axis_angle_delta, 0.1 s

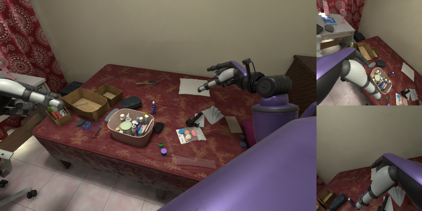R 651 -651 432, 73 41 -55, 56 -82 13, 122, tips 26 -19 216, 27 182 217, 10 76 130, -17 71 115, -37 68 105. L 752 86 492, -3 -82 -58, -93 -18 31, 101, tips 27 8 218, 26 -162 220, 11 -76 130, -17 -70 116, -38 -68 105. Camera 141 -42 860, 66 -38 -65, -49 -87 1

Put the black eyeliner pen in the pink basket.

right position: 0.0 0.0 0.0; rotation: 0.17 -0.73 0.66 0.1; gripper: 12.2; thumb: 0.0 0.0 0.0; index: 0.0 0.0 0.0; middle: 0.0 0.0 0.0; ring: 0.0 0.0 0.1; little: 0.0 0.0 0.0
left position: 2.9 -1.2 -4.3; rotation: 0.46 -0.39 0.80 4.6; gripper: 9.1; thumb: 0.0 -0.5 0.0; index: 0.0 1.2 0.0; middle: 0.0 0.0 0.0; ring: 0.0 0.0 0.0; little: 0.1 0.0 0.0
